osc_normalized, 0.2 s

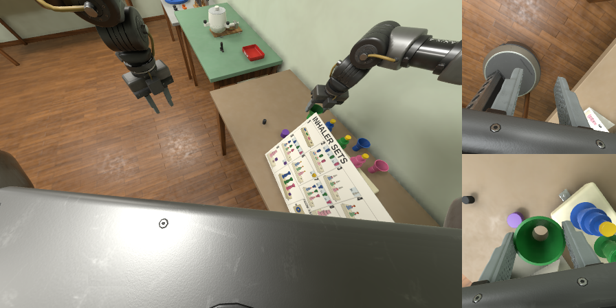R 628 -312 1048, 22 0 -98, 0 -100 0, 56. L 471 261 1171, 0 0 -100, 71 -71 0, 40. Camera 115 6 1539, 47 4 -88, 9 -100 0

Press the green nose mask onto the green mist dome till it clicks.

[-0.151, -0.236, 0.103, 0.000, 0.000, 0.000, 0.16, 0.000, 0.000, 0.000, 0.000, 0.000, 0.000, 0.27]
